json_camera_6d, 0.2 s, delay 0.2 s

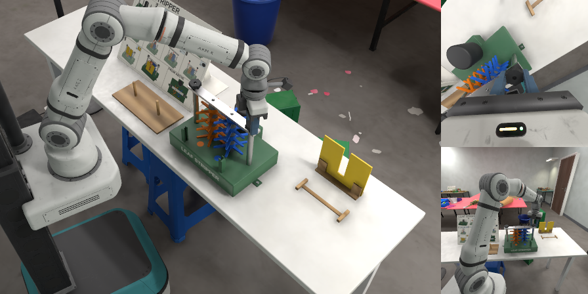R 88 -61 1415, 0 66 75, 22 73 -65, 35. Base. Camera 1252, 1 -66 -75
{"arm": {"position": [0.088, -0.061, 1.415], "rotation": [0.975, -0.163, 0.149, 0.221, 0.731, -0.646], "gripper": 0.035}, "base": [0.000, 0.000, 0.000]}

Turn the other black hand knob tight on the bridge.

{"arm": {"position": [0.088, -0.061, 1.415], "rotation": [0.974, -0.166, 0.152, 0.225, 0.730, -0.645], "gripper": 0.047}, "base": [0.000, 0.000, 0.000]}
